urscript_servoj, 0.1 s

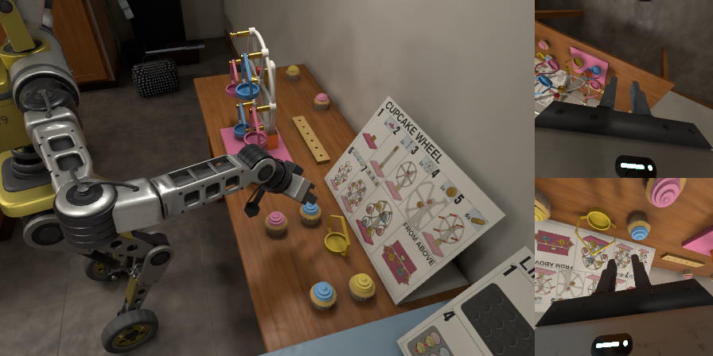R joints 88 91 -95 97 -94 44 -13, 481 -509 153, 63 2 -78, -27 94 -20, 27. L joints 140 67 -98 122 -53 91 -128, 318 202 372, 18 -29 -94, 18 95 -26, 24. Torso joints 339. Base. Camera 117 -960 768, 36 62 -70, 86 -50 0
servoj([1.5345, 1.5893, -1.6585, 1.6843, -1.6480, 0.7710, -0.2269]) # right
rq_move(193) # right
servoj([2.4367, 1.1674, -1.7043, 2.1348, -0.9240, 1.5814, -2.2317]) # left
rq_move(200) # left
set_torso([0.339])
set_base([0.000, 0.000, 0.0000])

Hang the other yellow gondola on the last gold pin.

servoj([1.5040, 1.5686, -1.6649, 1.5817, -1.6231, 0.7414, -0.1416]) # right
set_base([0.000, 0.000, -0.0002])
